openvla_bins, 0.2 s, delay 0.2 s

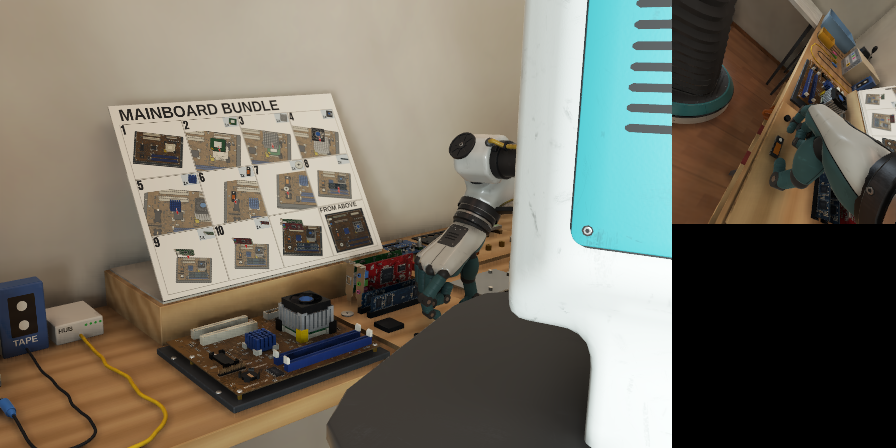R 169 139 1072, -1 97 26, -78 15 -61, 28, tips 16 17 106, 16 76 107, 6 44 74, -10 40 66, -21 39 60. Base. Camera 432, 1 -97 -26

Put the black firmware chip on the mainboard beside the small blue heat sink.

128 133 129 128 128 128 73 128 128 128 128 128 128 128 128 128 128 128 128 128 128 128 128 128 128
